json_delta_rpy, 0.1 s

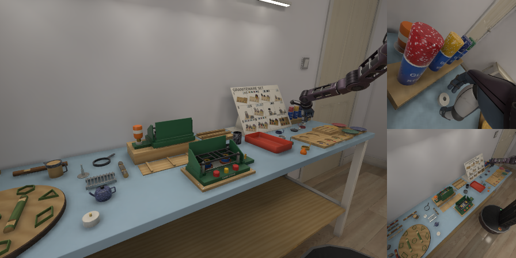R 374 -613 29, 0 0 -100, -18 -98 0, 39, tips 12 14 104, 20 65 106, 5 65 105, -8 34 55, -18 32 50. Base. Camera 281 834 355, 55 -78 -29, -82 -57 -1

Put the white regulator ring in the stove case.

{"arm": {"position": {"x": 0.2, "y": -0.4, "z": -4.2}}}
